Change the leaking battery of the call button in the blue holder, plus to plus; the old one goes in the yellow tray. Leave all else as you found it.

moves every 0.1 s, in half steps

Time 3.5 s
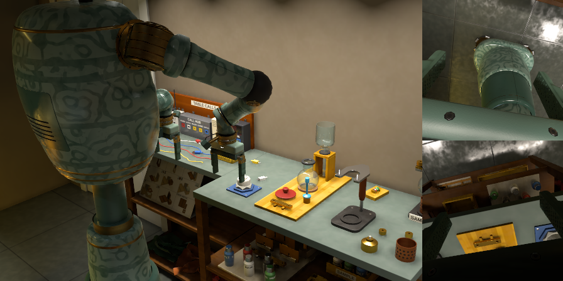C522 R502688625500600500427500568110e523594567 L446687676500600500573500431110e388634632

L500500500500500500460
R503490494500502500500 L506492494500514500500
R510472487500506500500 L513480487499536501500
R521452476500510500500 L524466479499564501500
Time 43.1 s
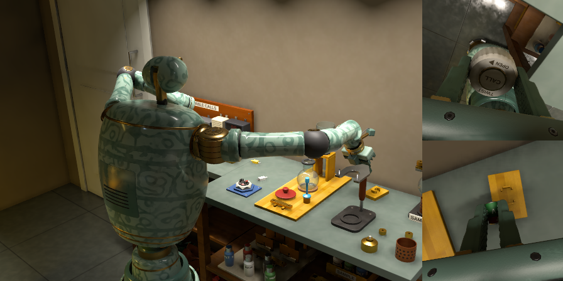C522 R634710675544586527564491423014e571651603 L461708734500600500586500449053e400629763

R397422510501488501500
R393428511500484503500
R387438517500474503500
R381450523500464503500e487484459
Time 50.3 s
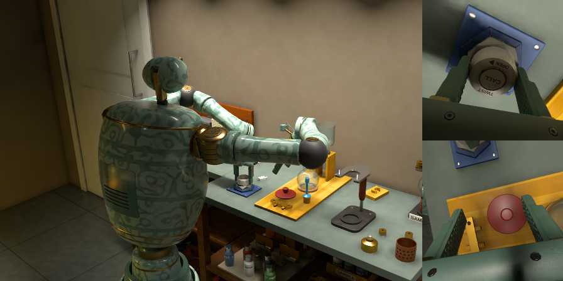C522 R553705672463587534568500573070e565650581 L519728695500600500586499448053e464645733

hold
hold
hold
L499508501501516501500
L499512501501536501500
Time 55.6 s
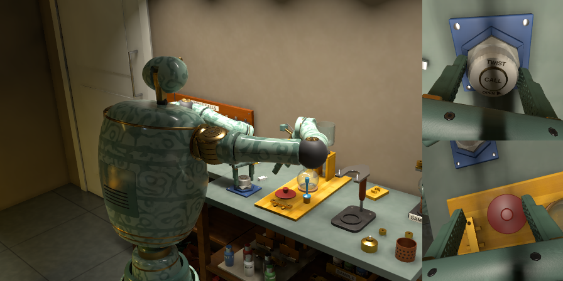C522 R553705672464587534568500573070e565650581 L519729695500600500419500441063e461661736

L499498499500392500500
L499498499500394500500
L500498500500394500500
L500498500500394500500
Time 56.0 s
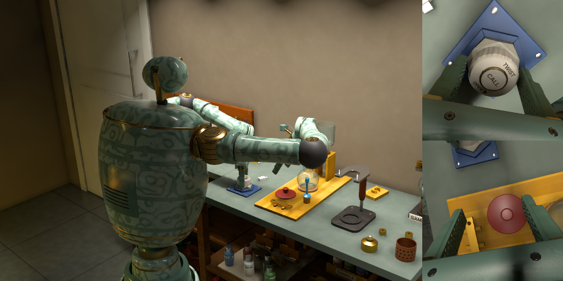C522 R553705672464587534568500573070e565650581 L519728695500600500486500401063e462655735

L497500500501392499500
L497500500501392499500
L500498500500394500500
L500498500500400500500
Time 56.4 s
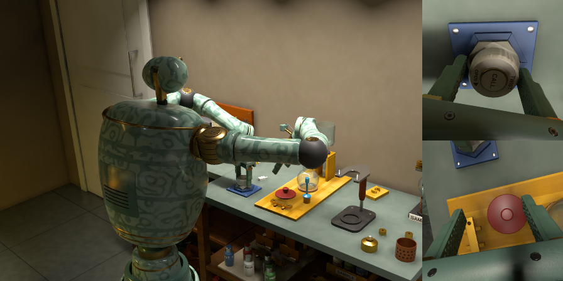C522 R553705672464587534568500573070e565650581 L519728695500600500561500421063e464648733

L499500499500438500500
L497500500500478500500
L499498501
L500498500500500500460
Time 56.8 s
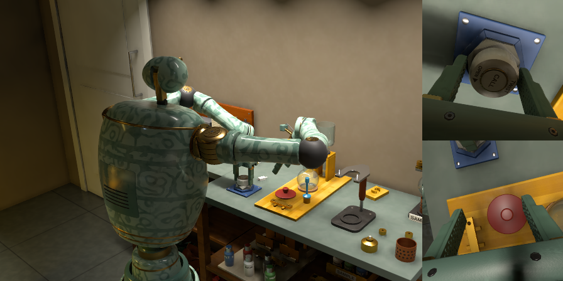C522 R553705672464587534568500573070e565650581 L519728695500600500575500434060e464646732

L500498500500500500460
L499500501500500500460
L499500501500502500490
L499500501500502500490
L499500501500500500490
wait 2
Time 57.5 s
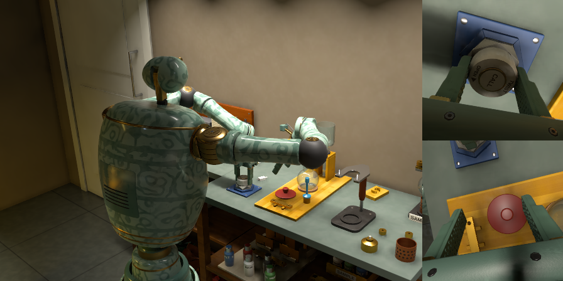C522 R553705672464587534568500573070e565650581 L519728695500600500575500434053e464646732

hold
hold
L497504500500516500500
L497506500500538500500
L497508500500568500500
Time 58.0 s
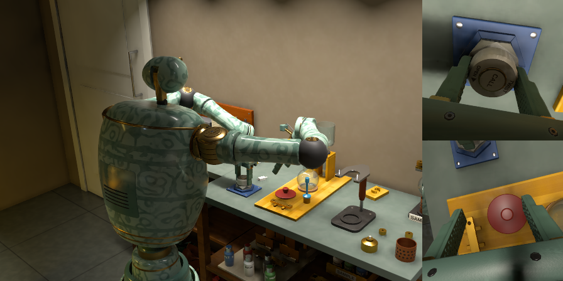C522 R553705672464587534568500573070e565650581 L519728695500600500561500421053e464647733

L497508500500596500500
L497508500500610500500
L497508500500612500500
L497508500500610503500
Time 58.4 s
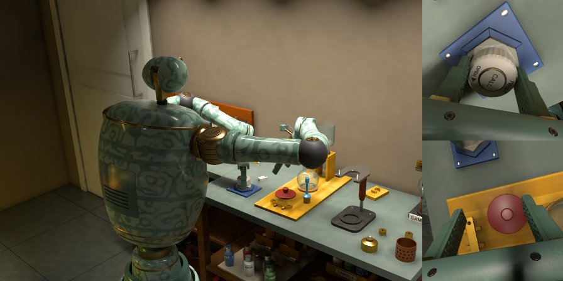C522 R553705672464587534568500573070e565650581 L519728695501600500486500401053e462654735

L497508500500610503500
L499508501499610501500
L499506501499612501500
L499506501500612503500
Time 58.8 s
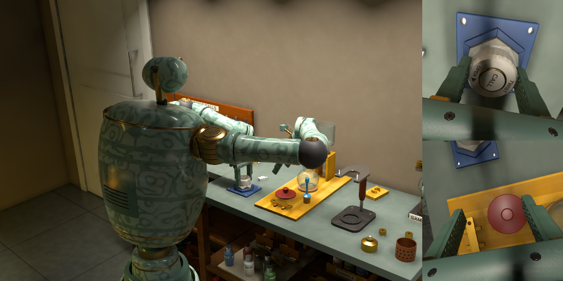C522 R553705672464587534568500573070e565650581 L519728695501600500419501442053e461661736

L499506501500610503500
L499506501499610501500
L499506501500612500500
L499506501501612501500
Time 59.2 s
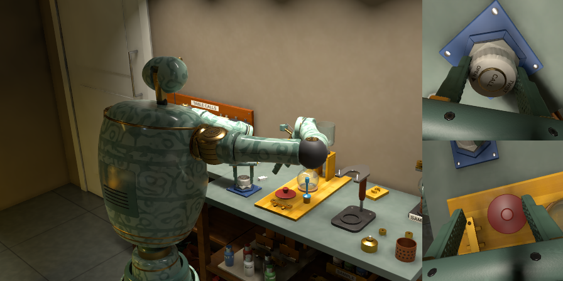C522 R553705672464587534568500573070e565650581 L519729695501600500402501520053e460667736

L499506501501610501500
L499506501501610501500
L499506501501612501500
L499506501501612501500
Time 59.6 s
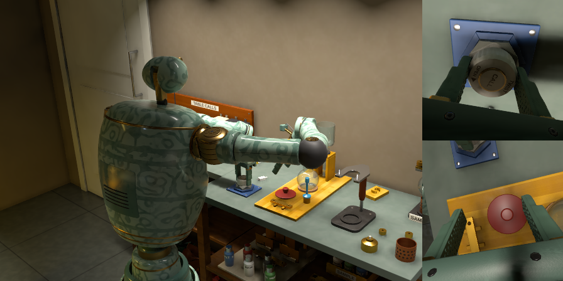C522 R553705672464587534568500573070e565650581 L519729695501600499448501585053e459672736

L500506500501606501500
L500506500501580501500
L500506500501556501500
L500506500501542501500
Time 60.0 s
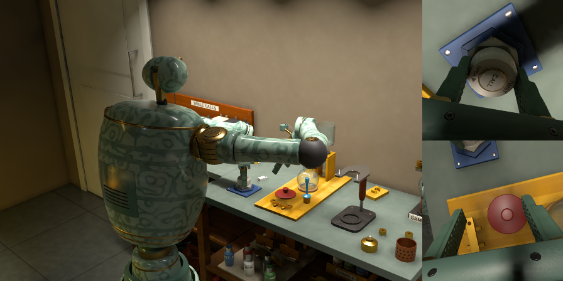C522 R553705672464587534568500573070e565650581 L519729695500600499499501600053e459676735

L500506500500538500500
L500506500501538499500
L500506500501538499500
L500506500500538500500
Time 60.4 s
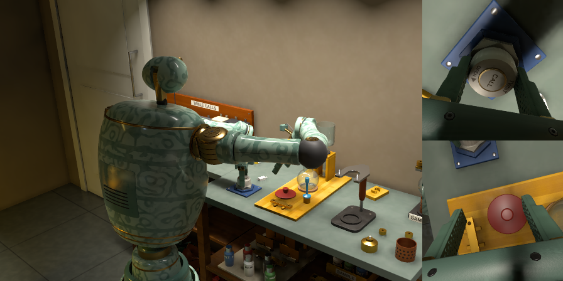C522 R553705672464587534568500573070e565650581 L519729695500600499526501597053e458677734

L500506500500540500500
L500506500501540499500
L500506500501538499500
L500506500501530499500
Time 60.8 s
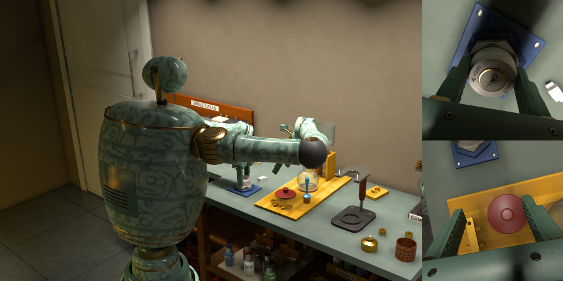C522 R553705672464587534568500573070e565650581 L519729695500600499550501587053e458679734

L500506500501522499500
L500504500500518500500
L500500500500498500500
hold
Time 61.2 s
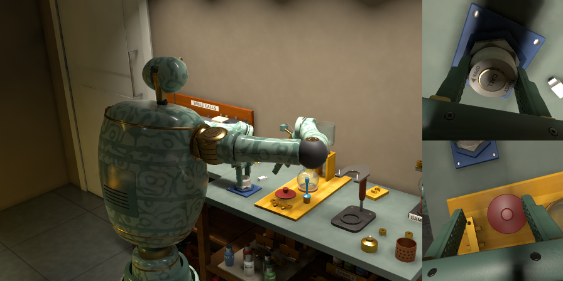C522 R553705672464587534568500573070e565650581 L519729695500600500553500585053e458679733

hold
L500500500500498500500
hold
L500500500500500500500
L500500500500504500500
L500500500500508500520
hold
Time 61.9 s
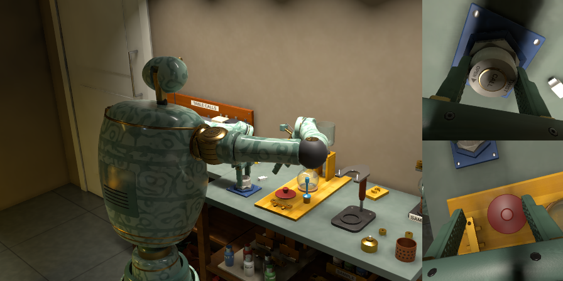C522 R553705672464587534568500573070e565650581 L519729695500600500555500584060e458679733

hold
hold
L499492499
L499474499
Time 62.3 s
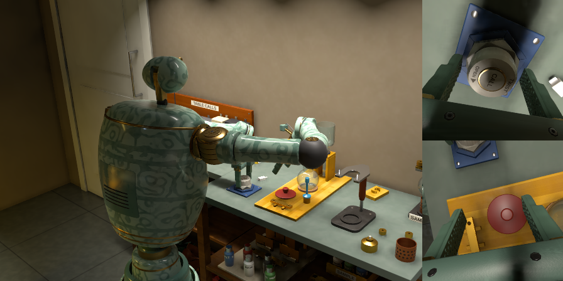C522 R553705672464587534568500573070e565650581 L519728695500600499556501583073e458679733

L500452500499500499518
L500428500497500497500
L500410500496500493500
L501404499493500490500
